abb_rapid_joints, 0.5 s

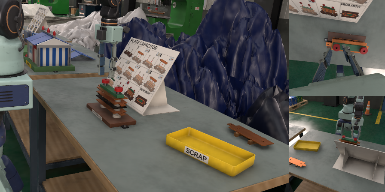R joints -49 32 -28 107 21 46 168, 454 215 168, 1 0 -100, 38 -93 0, 43. Torso joints 403. Base. Camera -79 -934 457, 51 81 -29, 86 -51 9
MoveAbsJ [-49.4,32.0,-28.5,106.7,20.7,45.9,168.0], vmax, fine, tool0;
g_MoveTo 43.1;
Set_torso [402.6];
Set_base [0.0,0.0,0.0];

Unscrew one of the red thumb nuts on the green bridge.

MoveAbsJ [-52.4,36.3,-32.4,107.8,27.6,43.2,162.3], vmax, fine, tool0;
Set_base [-0.1,0.1,0.0];
